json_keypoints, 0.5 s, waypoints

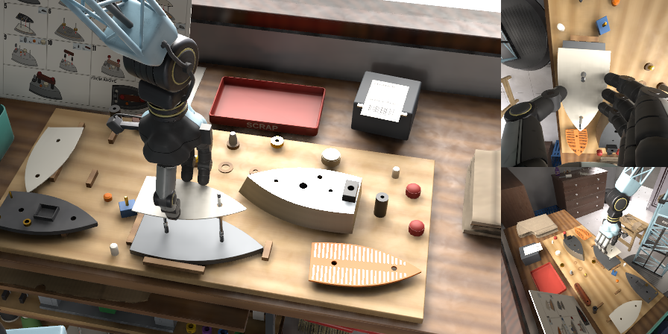R 505 -263 142, 1 -2 -100, 96 -29 1, 62, tips 0 -43 176, 30 42 178, 0 41 178, -30 38 178. Base. Camera -401 -324 1088, 71 -5 -71, -8 -100 -2
{"arm": {"points": [503.8, -260.5, 261.6, 465.6, -250.8, 141.2, 543.8, -274.2, 142.1], "thumb": [0.0, -43.4, 176.0], "index": [30.3, 41.7, 178.2], "middle": [0.0, 41.5, 178.3], "ring": [-30.3, 38.3, 178.3]}, "base": [0.0, 0.0, 0.000]}

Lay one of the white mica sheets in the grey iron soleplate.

{"arm": {"points": [503.4, -260.5, 175.7, 472.4, -253.0, 55.3, 536.4, -272.1, 56.2], "thumb": [0.0, -31.3, 174.3], "index": [30.3, 35.0, 177.2], "middle": [0.0, 34.8, 177.3], "ring": [-30.3, 32.6, 177.3]}, "base": [0.1, 0.0, 0.000]}
